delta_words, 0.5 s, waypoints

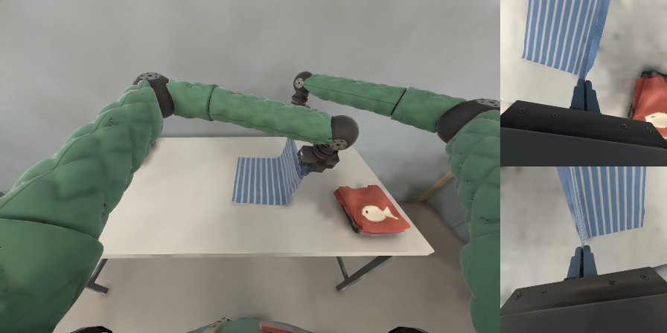R 200 424 730, -14 98 -14, -99 -14 0, 3. L 197 424 430, -14 95 28, 99 15 -1, 2. Base. Head 0 42. Camera 1430, 0 68 73, 100 0 0

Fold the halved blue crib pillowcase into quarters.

R right 4 down 6 tipaway 0 open 2 L right 4 down 7 near 2 tipaway 0 close 2 B500500499 E500497
